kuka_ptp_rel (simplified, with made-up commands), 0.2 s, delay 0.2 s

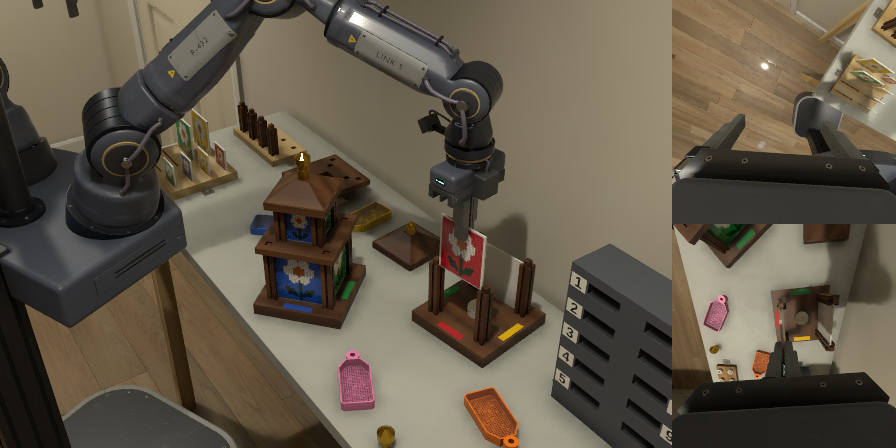R joints 37 35 -49 68 22 68 -155, 266 -692 209, 0 0 -100, 97 -26 0, 2. L joints 6 8 -10 93 -19 74 -12, 401 382 334, 0 0 -100, 0 -100 0, 110. Torso joints 580. Base. Camera -635 -1119 885, 67 49 -56, 57 -82 -4

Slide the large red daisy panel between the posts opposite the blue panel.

R: GRIP(0.0)
